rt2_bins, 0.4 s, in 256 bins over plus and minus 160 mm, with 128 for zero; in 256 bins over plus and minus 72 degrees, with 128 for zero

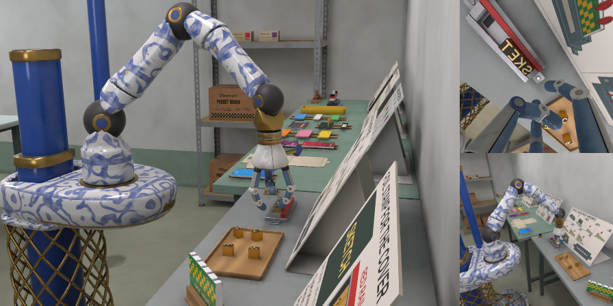R 531 18 55, 3 1 -100, 49 -87 0, 35, tips 0 28 103, 21 12 146, -22 12 147. Base. Camera 945 -1113 467, -41 88 -23, 91 42 -2

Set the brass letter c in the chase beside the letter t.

0 131 56 127 128 130 165 191 128 128 128 128 128 128 128 128 128 128 128 128
